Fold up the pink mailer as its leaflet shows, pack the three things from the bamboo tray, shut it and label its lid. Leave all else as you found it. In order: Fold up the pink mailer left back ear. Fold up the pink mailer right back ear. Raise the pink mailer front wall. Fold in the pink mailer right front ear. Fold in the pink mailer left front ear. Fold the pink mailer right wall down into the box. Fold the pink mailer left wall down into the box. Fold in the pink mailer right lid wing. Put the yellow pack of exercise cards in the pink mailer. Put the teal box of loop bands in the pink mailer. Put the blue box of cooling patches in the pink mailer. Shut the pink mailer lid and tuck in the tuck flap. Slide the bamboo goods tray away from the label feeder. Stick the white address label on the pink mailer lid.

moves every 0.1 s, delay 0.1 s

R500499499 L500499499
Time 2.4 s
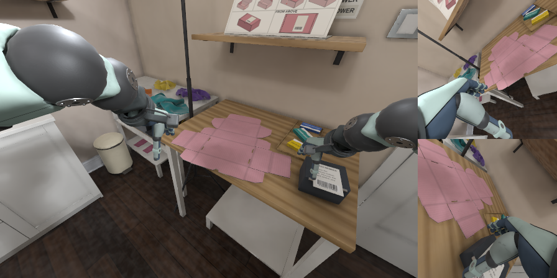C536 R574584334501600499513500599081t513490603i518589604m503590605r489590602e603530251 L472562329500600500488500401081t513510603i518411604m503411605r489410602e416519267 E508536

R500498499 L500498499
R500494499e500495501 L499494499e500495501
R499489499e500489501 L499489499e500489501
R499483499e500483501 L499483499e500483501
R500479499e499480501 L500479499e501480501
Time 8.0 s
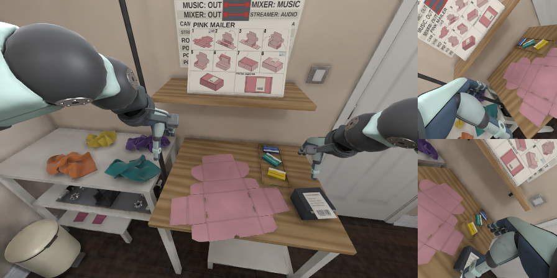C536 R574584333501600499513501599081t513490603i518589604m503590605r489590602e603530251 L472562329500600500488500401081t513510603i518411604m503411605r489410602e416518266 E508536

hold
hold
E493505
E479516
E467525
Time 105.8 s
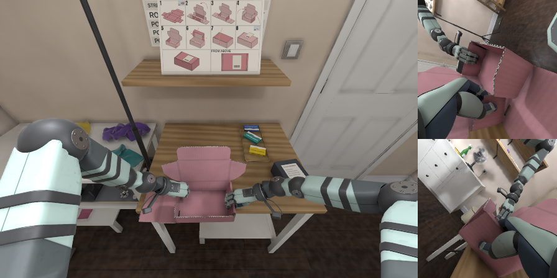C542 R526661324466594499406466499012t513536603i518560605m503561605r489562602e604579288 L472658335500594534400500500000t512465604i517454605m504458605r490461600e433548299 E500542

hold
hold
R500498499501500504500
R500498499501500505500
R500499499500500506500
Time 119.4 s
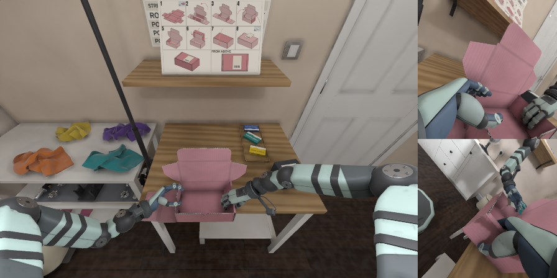C542 R526662324494600500400494500025t513535604i518572605m504575605r489571602e597571293 L472647328598520502501505400044t512486604i517433607m505425605r495415602e395588283 E500542

R498498500500500499500t503522487m500493499r501495500
R497497500500500499500t502516492i500488498m500494500r500496500
R497497500t502516492i500489498m500496500r500496500
R498499500t502517492i500488498r500496500
Rt502519490i500487497m500496499r500496500
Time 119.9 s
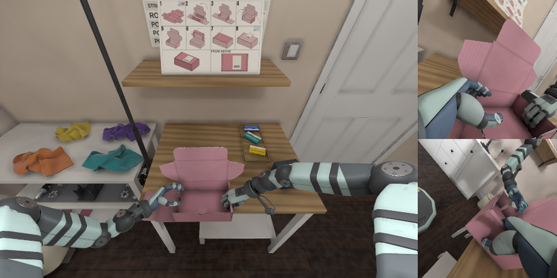C542 R526661324497600500400497500005t514546600i518562605m504564604r490564602e596570294 L471647328598520502501505400044t512486604i517433607m505425605r495415601e394588283 E500542

R499500500t502520490i500486497m500496499r500496499
R499500500500500502500t502521489i499485496m500495498r500496499
Rm500495499
Rt502522488
R499499500501500502500
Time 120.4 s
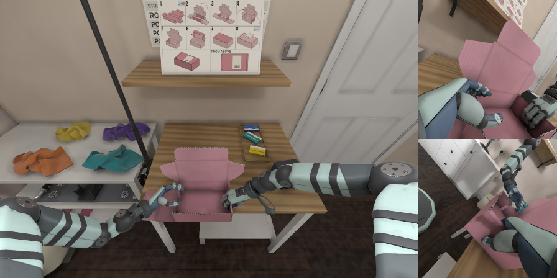C542 R526662324496600499400496500004t513546602i517562605m503563604r490563602e596570294 L471647328598520502501505400044t512486604i517433607m505425605r495415601e394588283 E500542

R500499500501500504500
R500499499500500507500
R501498499500500508500
R502498500500500509500
R502498500500500509500
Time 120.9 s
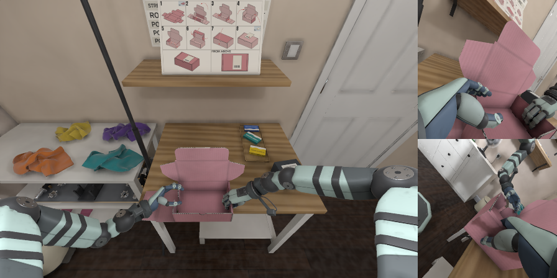C542 R526662324489599499401489500004t513545603i517561605m503562605r490563602e599572292 L472647328598520502501505400044t512486604i517433607m505425605r495415601e394588283 E500542

R502498499501500510500t503525486i500487497m500497499
R501497499501500510500
R501498499500500510500t503526485i500490498m500499499
R502498499500499511500
R502498499501499511500
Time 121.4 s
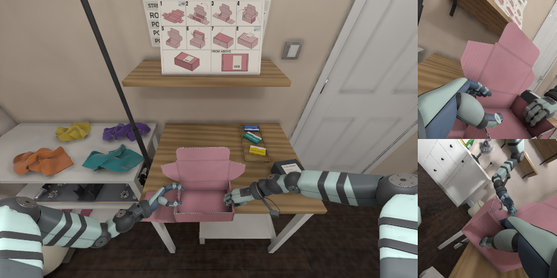C542 R526661324476597499403476500006t512541604i517559604m504560604r490561601e603577289 L472647328598520502501505400044t512486604i517433607m505425605r495415602e394588283 E500542

Rt504530483r500499500
R501498499500500506500
hold
hold
hold
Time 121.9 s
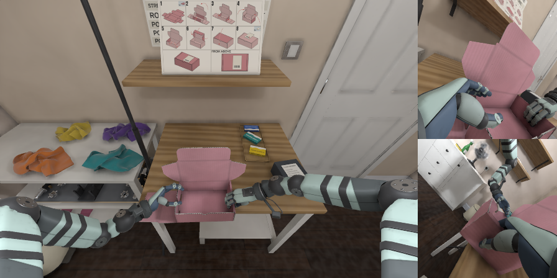C542 R527661324470596499404470500008t512539605i517559604m503561604r490561602e604578288 L472647328598520502501505400044t512486604i517433607m505425605r495416602e394588283 E500542

R501499500501499505500
R502499500501498507500
R502499501500498509500
R502499502500498509500
Rt506533482
hold
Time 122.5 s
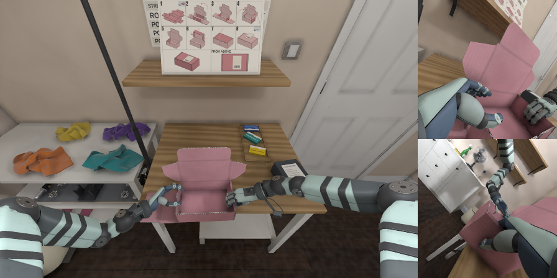C542 R527661325465593499407464498010t511537605i517560604m503561604r490561602e604580288 L472647328598520502501505400044t512486604i517433607m505425605r495416602e394588283 E500542

R500499499
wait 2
Ri500491499m500500501
R499499499
R499498499
hold
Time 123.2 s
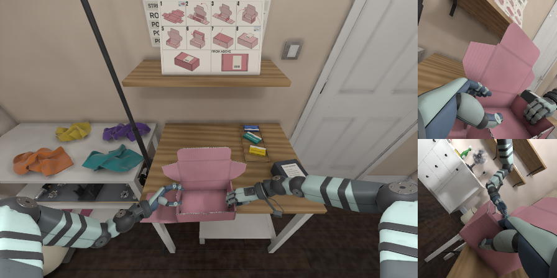C542 R527661325464593499407464498011t512537605i517561604m503562605r490562602e604580288 L472647328598520502501505400044t512486604i517433607m505425605r495416602e394588283 E500542

hold
R499498499500499506500
R500499499500500508500t506535481m500499499
R500499499500500509500
R501499499500500508500
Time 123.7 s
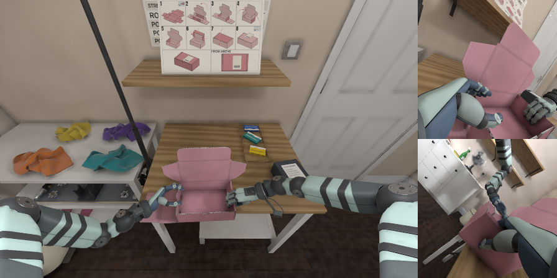C542 R527661325461592499408461498012t512536605i517561604m503562604r490562602e604582287 L472647328598520502501505400044t512486604i517433607m505425605r495416602e394588283 E500542

R501499499500499507500
hold
hold
R499499499500500497500
R497499499501500490500t506531485i500493499m500501500r499499500
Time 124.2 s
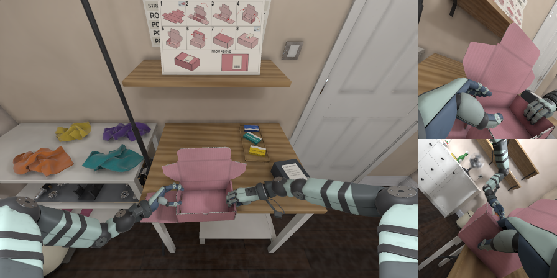C542 R527661325458591499409458498014t512536606i517562604m503562604r490562602e605583287 L472647328598520502501505400044t512486604i517433607m505425605r495416602e395588283 E500542

R496499499501499487500t506526488i500496500m500502500r499500500
R496499499500499486500t505521491i500498501m500503501
R496500499500499484500t503516493i500499501m500501500e486485511
R496501499500499483500t502512494
R496501499500500483500t501509496m500501500
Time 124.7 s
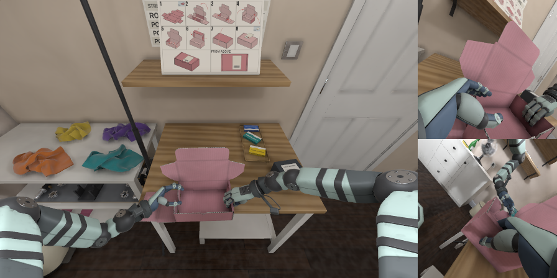C542 R527661325483599499402483497007t514544603i518563605m503564605r489563602e599573292 L471647328598520502501505400044t512486604i517433607m505425605r495415602e394588283 E500542

R497501499501500483500t500507497
R497501499501500482500t500506498
R497501499500500483500t500505498r501499500
R498501500500500489500t500505498i500498499
Rt500505498r501499500
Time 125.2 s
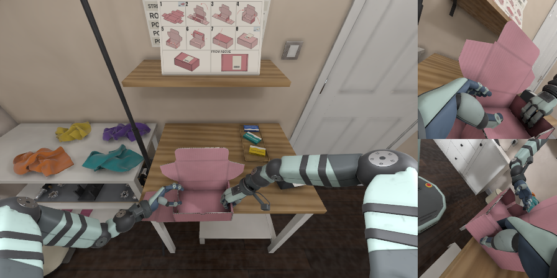C542 R526661325515599500401516496007t514544603i518563605m503565605r489563602e586564298 L472647328598520502501505400044t512486604i517433607m505425605r495415602e394588283 E500542

Ri500499500
Rr500499500
hold
Rt500510495i500495499m500499500r500498500
Rt501520490i500489498m500496500r500497499
Rt503527484i500485497m500493499r500495499
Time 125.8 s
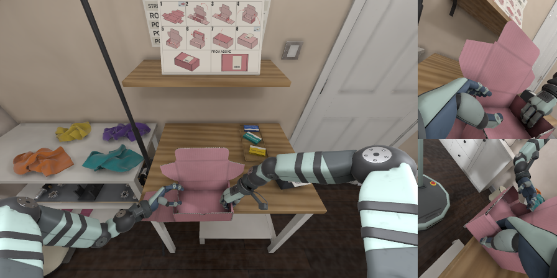C542 R526661325517599501402517496007t514545603i518563605m503565605r490563602e586563299 L472647328598520502501505400044t512486604i517433607m505425605r495415602e394588283 E500542

R500501499t503526484
R500501499500500501500t503527484i499483496m500493498
R501501499500500504500
R501500500500500507500
R501500500499500509500
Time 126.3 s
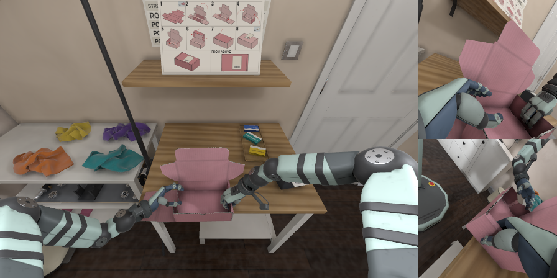C542 R526661325512599501401512496004t513546603i518562605m503563605r489562602e589565297 L472647328598520502501505400044t512486604i517433607m505425605r495415602e394588283 E500542

R501500500500500509500
R501499500500501509500
R501499500500501509500
R501499500500500510500
R501499500500500510500
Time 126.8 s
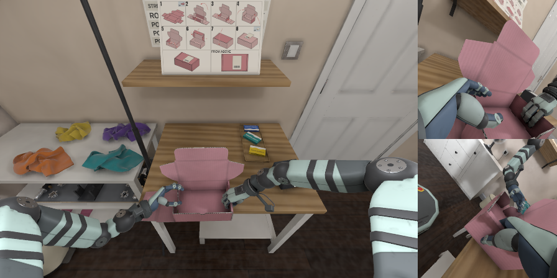C542 R526661325497600500400497496003t513546603i518562605m503563605r489563602e594568295 L472647328598520502501505400044t512486604i517433607m505425605r495415602e394588283 E500542

R501499500500500509500
R501499499500500508500
R501498499
hold
R500498499500500503500
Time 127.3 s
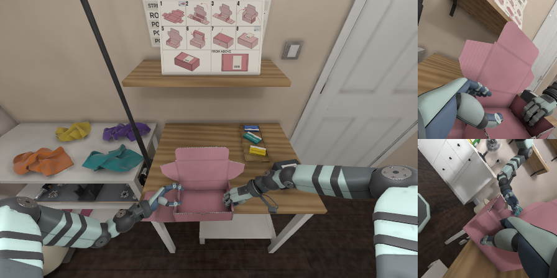C542 R526661325487599499401487496004t513545603i518561605m503562604r489562602e598572292 L472647328598520502501505400044t512486604i517433607m505425605r495415602e394588283 E500542

R500498499
hold
R500499499500500502500t502523487i500488497m500496499
R500503499501501500500t501520489i500490498m500498499
R499506499501501498500t501518491i500492499
R499509499500501497500t501516492i500493499m500499500r501497499
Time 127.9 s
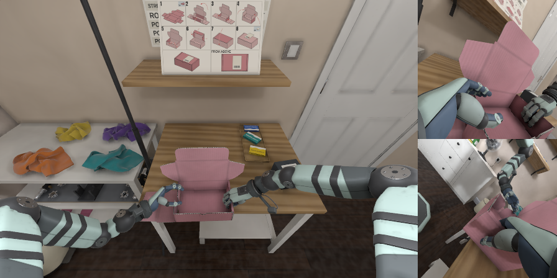C542 R526662326489599500401489497004t513545603i518561605m503562604r489562602e597572293 L471647328598520502501505400044t512486604i517433607m505425605r495415602e394588283 E500542

R499512499500501497500t501515493i500494499
R499513499t501514493
R499513498t501514494i499495499r500498500
R500513498m501500500
R500513498t502515494i500497500
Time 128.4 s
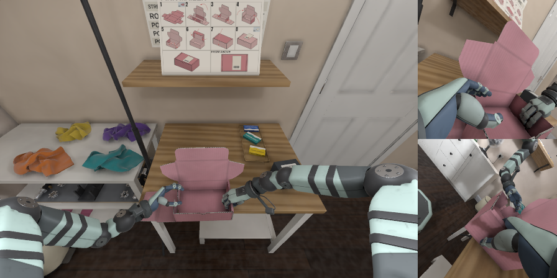C542 R526664326491600501400491498005t512543604i518560605m503561605r490561602e596572295 L472647328598520502501505400044t512486604i517433607m505425605r495415602e394588283 E500542

Rm500499500
Rt503515494i500495499
hold
hold
R501510498t502515494
R501512498499500499500i500496499
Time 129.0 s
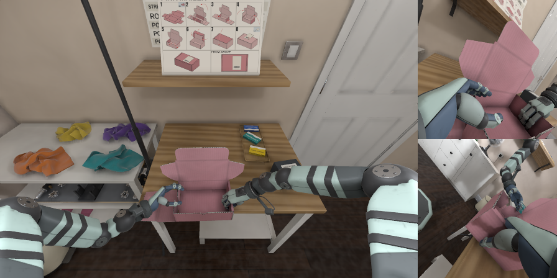C542 R526665326491600501400491498005t512542604i518559605m503561605r490560602e595573295 L472647328598520502501505400044t512486604i517433607m505425605r495415602e394588284 E500542

R501511498499500496500e497506503
R500508498498500493500
R500507498498500491500
R499505498499500491500
Rt502513494
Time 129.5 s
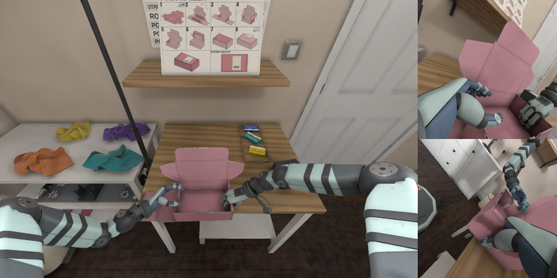C542 R526665326498600500400498498005t512542604i518560605m503561605r490561602e593572296 L471647328598520502501505400044t512486604i517433607m505425605r495415602e394588284 E500542

R500505497500500497500i499495499r500498500
Rt502513495
hold
R501506498
R501509498
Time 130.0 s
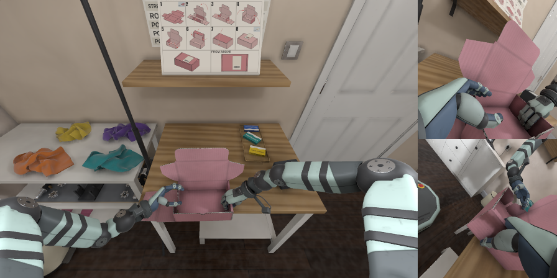C542 R526665326502600501400502498005t512543604i517560605m503561605r490561602e592571297 L472647328598520502501505400044t512486604i517433607m505425605r495415602e394588283 E500542

R501512498499500498500 L500502499
R501512498499500497500 L500502500
R501511498499500495500 L499502501
R500511498499501494500
R500510497499501494500
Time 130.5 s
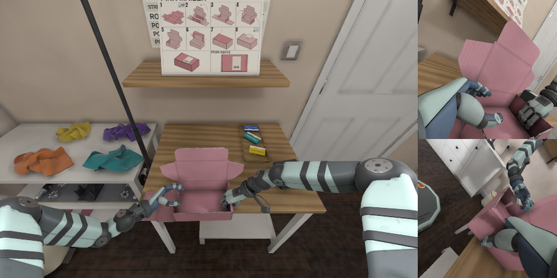C542 R525665327504600501400504497005t512543604i517560605m503561605r490561602e590570298 L471647329598520502501505400044t512486604i517433607m505425605r495415602e394588284 E500542

hold
hold
R501510498499500496500
hold
Rt502512495i500496499m500500499
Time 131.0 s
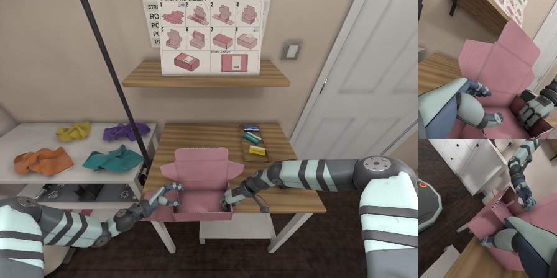C542 R525665327506600500400506498005t512543604i517560605m503561605r490561602e590570298 L471647329598520502501505400044t512486604i517433607m505425605r495416602e394588284 E500542

R501511497500500499500t502510496i500497500m500501500
R501511498500500502500t502508497i500498500
R501511498499500504500t501508497i500499500
R501512497499500505500t501508497m500501500
R501512497499500505500t501508497
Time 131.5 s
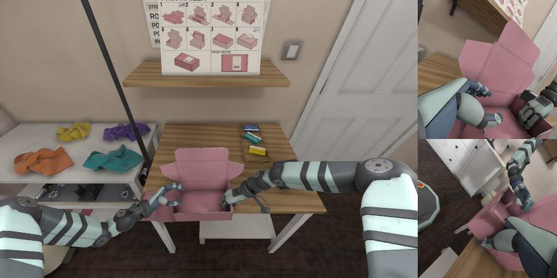C542 R525665327501600501400501498007t512541604i517560605m503562605r490560602e592571297 L471647329598520502501505400044t512486604i517433607m505425605r495416602e394588284 E500542

R502512497499500505500t501508497
R502512498499500505500i500501500
R503512498499500505500t501509497
Rm500501500
hold
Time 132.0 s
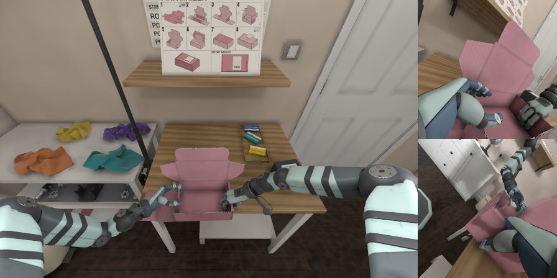C542 R525666327490599501401490497012t512537605i517560605m503563605r490559602e595575296 L472647329598520502501505400044t512486604i517433607m505425605r495416602e395588284 E500542

hold
hold
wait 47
R504507497
R504503497499501501500
R503501497499500504500 L501502499
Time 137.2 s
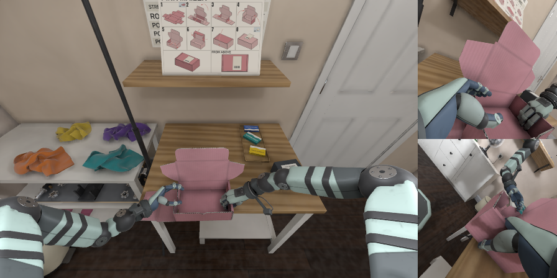C542 R525666327490600501400490497012t512537605i518560605m503564605r490559602e595574295 L472647329598520502501505400044t512486604i517433607m505425605r495416602e395588284 E500542

R502500498499500507500
R502499498499500508500
R501498498500500508500
R500500499
R501502499
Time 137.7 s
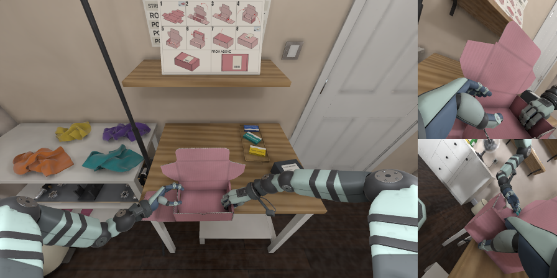C542 R525665325482598499402482498014t512536606i518561605m503564605r490559602e598576293 L472647328598520502501505400044t512486604i517433607m505425605r495416602e395588283 E500542

R501504499r500501500
R501506499
R501508499
R501510498499500502500
R501510498
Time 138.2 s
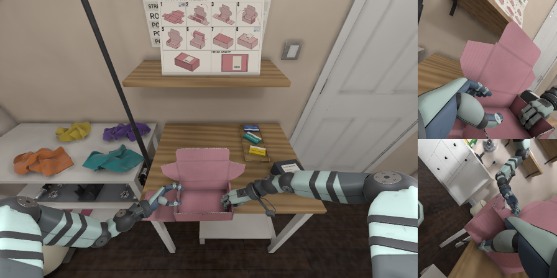C542 R525666326481598500402481498015t512535606i518561605m503564605r490560602e598577293 L472647328598520502501505400044t512486604i517433607m505425605r495416602e395588283 E500542

hold
hold
hold
R502505498t501507498
R502501498t500501500i500499500
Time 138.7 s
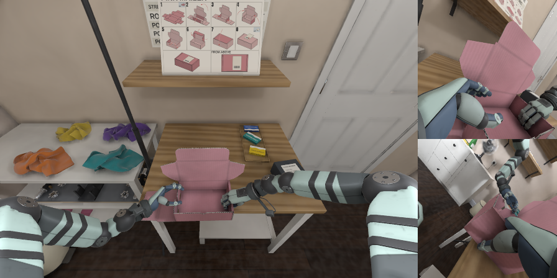C542 R525665326480598500402480498015t512534606i518561605m503564605r490560602e598577294 L472647329598520502501505400044t512486604i517433607m505425605r495416602e395588284 E500542

R501498498499500499500t500499500i500501500m500501500r500501500
R501496498500500498500
R500494498500500497500i500502500m500502500r500502500
R500493498500500497500t500499500i500502500m500502500r500502500
R499495499500500497500t500498500i500502500m500502500r500502500
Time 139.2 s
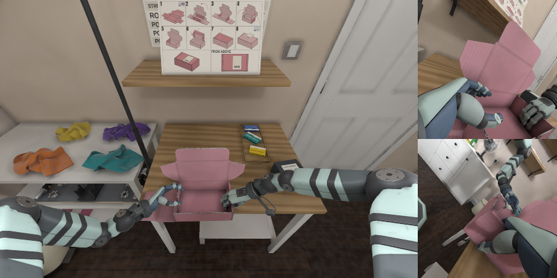C542 R525663325485599500401485498019t512533606i518563605m503566605r490562602e597574293 L472647328598520502501505400044t512486604i517433607m505425605r495416602e394588283 E500542

Rm500501500r500501500
Rt501497499r500499500
Rt501496499i500499501m500499501r500498500
Rt501494499m500498501
Rt500493499i500498500m500497500r500498500
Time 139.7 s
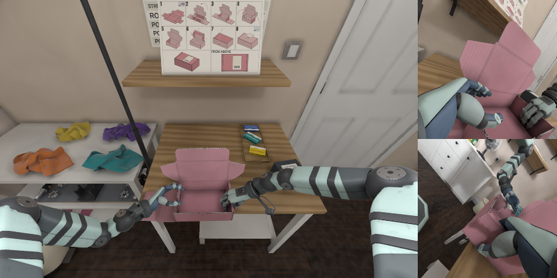C542 R524663325486599499401486498023t513529605i518563606m503566605r490561602e597573293 L472647328598520502501505400044t512486604i517433607m505425605r495416602e394588283 E500542

R501500500i500498500m500497500r500497500
R501501500i500497500m500497500r500497500
Rt500499500i500497500m500497500r500497500
Ri500497500m500497500r500497500
Ri500497500m500497500r500497500
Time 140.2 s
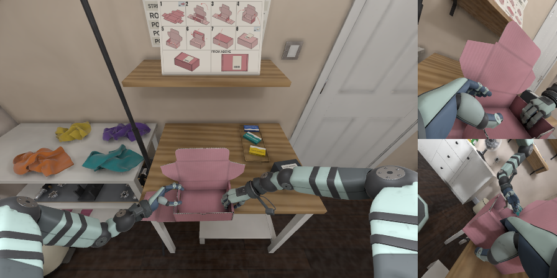C542 R525663325486599499401486498024t512524604i518560605m503561605r490557602e597573293 L472647328598520502501505400044t512486604i517433607m505425605r495416602e394588283 E500542

Ri500497500m500497500
Ri500499500m500499500r500499500
Rt500503500i500496500m500496500
Rt500504500i500495500m500495500
Rt500504500i500495500m500495500
Rt500504500i500499500m500495500
Rt500504500m500499500
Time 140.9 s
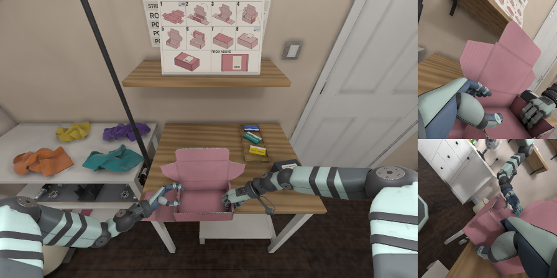C542 R525663325486599500401486498015t512527604i518554606m503555606r490556602e597573293 L472647328598520502501505400044t512486604i517433607m505425605r495416602e395588283 E500542

Rt500504500
Rt500504500
Rt500504500
Rt500504500
Rt500504500
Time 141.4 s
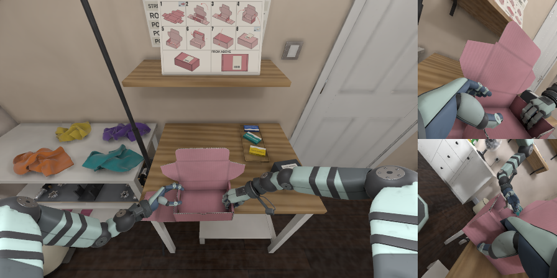C542 R525663325486599499401486498009t512533605i518555606m503555606r490556602e597573294 L472647328598520502501505400044t512486604i517433607m505425605r495416602e395588283 E500542

Rt501508497i500493498m500496499r500499500
Rt502518491i500486496m500492497r500497499
Rt504527484i499481493m501489496r500496499
Rr500496499
hold
Rt504525486m500490496
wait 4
R500501499500500499500
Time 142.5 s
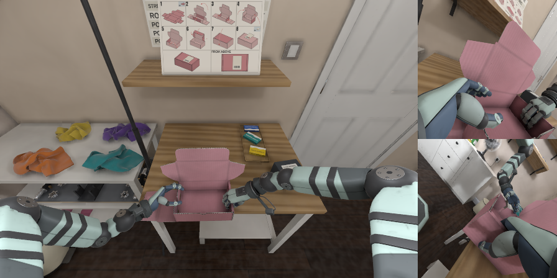C542 R525663325486599499401486497004t513537603i517552605m503553605r490554602e597574293 L472647328598520502501505400044t512486604i517433607m505425605r495416602e395588283 E500542

R500503499500500497500
R500505499500501495500e496502503
R500508499500501495500
R500508499500500494500
R500508500500500494500
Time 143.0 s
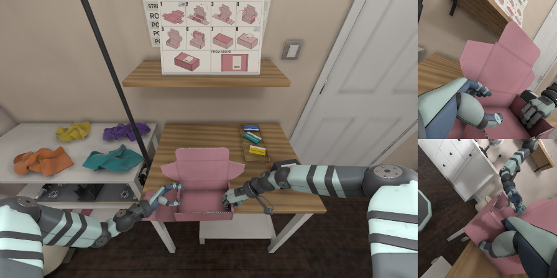C542 R524664326493600500400493497003t513536603i517552605m503552605r490554602e595573295 L472647329598520502501505400044t512486604i517433607m505425605r495416602e394588284 E500542

R500509499499501493500
R500509499499501493500
R500510499499500493500
R501510499500500493500
hold
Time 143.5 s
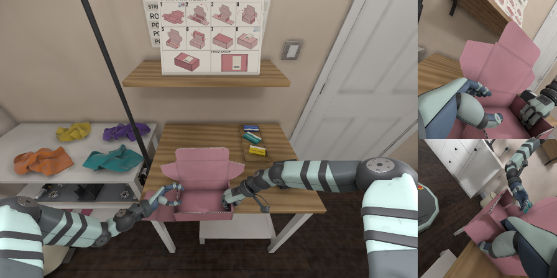C542 R524664326502600500400502497003t513535604i517551605m503552604r490553601e591570297 L472647329598520502501505400044t512486604i517433607m505425605r495416602e394588284 E500542

hold
hold
R502508499 L497492497t500501500i501503498m498501500r495501500
R502507499 L492483494t500499500m498504500r495504500e486485487
R502506499499501500500 L479483492m499508500r496508500e481482481
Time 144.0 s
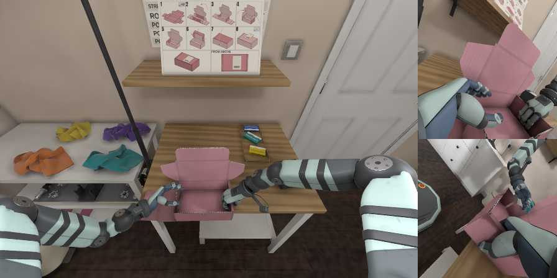C542 R524664326504600501400504497003t513535604i517551605m503551604r490553601e590569298 L471645328598521502501504400043t512486604i518436606m504425605r492417602e394587283 E500542

R502506499499501502500 L465490491m500510500r499510500e479485476
L458496491t501497500i500502500m500500499r500511500
L458499492501501501500t501487498i499507499m500500499r500511500
R502507499500500500500 L468503491507504506500t500501500i500500501m500503500r500501500
L479506489513506511500t500498499i500501500m500504500r500501500
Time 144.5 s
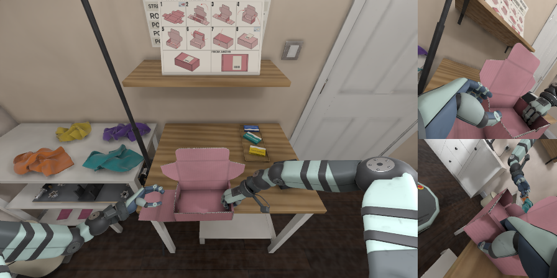C542 R524664326502600500400502497003t513535604i517551605m503552605r490553601e592570297 L452642323598522501500505400031t513479604i518440605m503431605r490432602e384581271 E500542

L485508488516508514500t500507501i500496501m500504501r500504500
L486508488517508514500m500502500
L486508488517508514500
L485508488517508514500i500499500
L485508489517508514500
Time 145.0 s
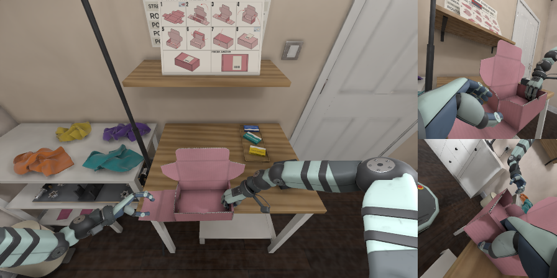C542 R524664326501600500400501497003t513535604i517551605m503552605r490553601e592570297 L444647317589545498482531407036t513485605i518437606m504436605r490435602e382579267 E500542

L485508489516508514500
L485508489516508514500
L484509489517509514500
L484510490517509514500
L485510491516508514500
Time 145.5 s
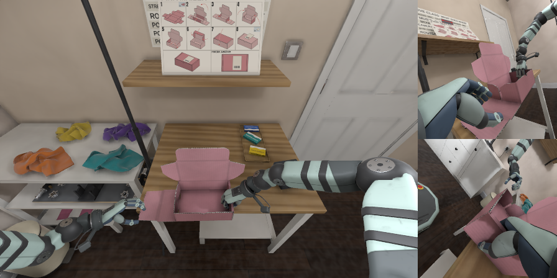C542 R524664326501600501400501497003t513535604i517551605m503552605r490553601e592570297 L435652311574567503458550424036t513485605i518436606m504436605r490435602e382576267 E500542

L484512493516508514500
L483515494517508514500
L482521497517508514500
L482525500516508514500
L484529502515507513500
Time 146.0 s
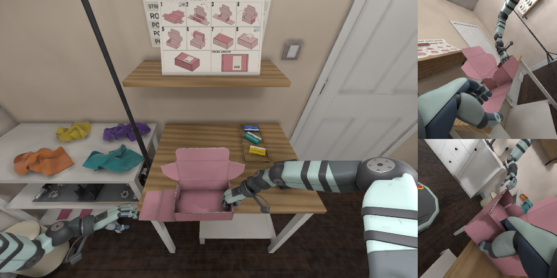C542 R524664326501600501400501497003t513535604i517551605m503552605r490553601e592570297 L425661309557581515435555448036t513485605i518436606m504436605r490435602e383577268 E500542

L489532502513506511500
L497537503508503507500
L504539504
L505526502
L503510500
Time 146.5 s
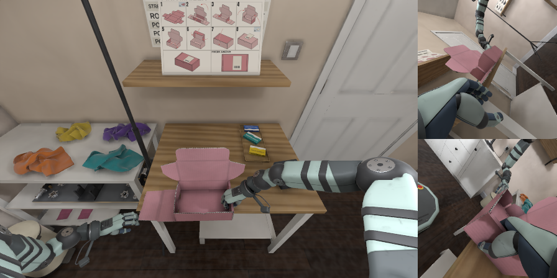C542 R524664326501600501400501497003t513535604i517551605m503552605r490553601e592570297 L422679311547585524425553461036t513485605i518436606m504436605r490436602e386593270 E500542

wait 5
L501499500
hold
hold
hold
L512501500
